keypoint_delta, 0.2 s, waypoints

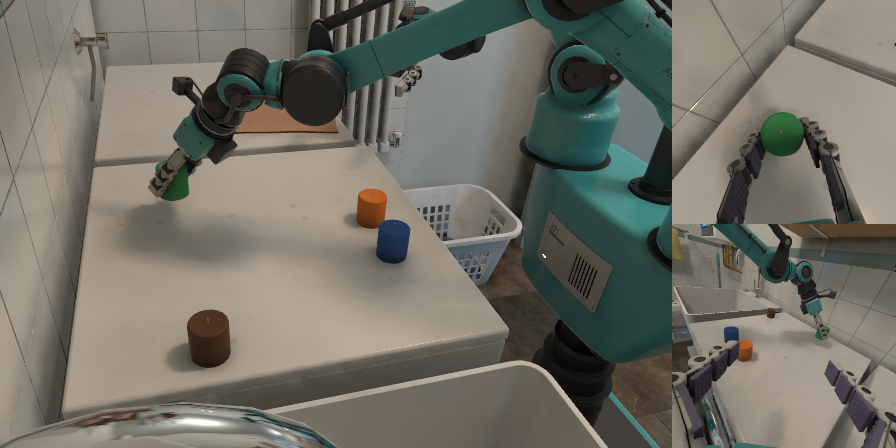R 76 359 1040, -48 24 -85, -87 1 49, 116. L -249 464 834, -54 79 30, 48 0 88, 48. Camera 534, 3 54 84, 100 -5 0

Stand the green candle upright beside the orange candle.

R500500500500500500500500500 L557485516504501496507501516
